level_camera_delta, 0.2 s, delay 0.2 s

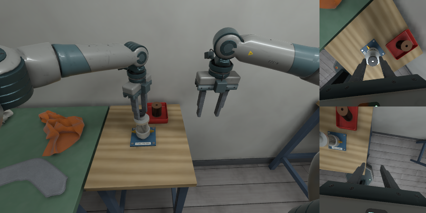R 185 397 440, 0 100 0, 100 0 4, 58. L -83 451 500, 0 100 0, 47 0 89, 49. Base. Head -22 39. Camera 617, 0 64 77, 100 0 0

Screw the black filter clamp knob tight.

R500500500500500500500 L499500500500513500477 B500500500
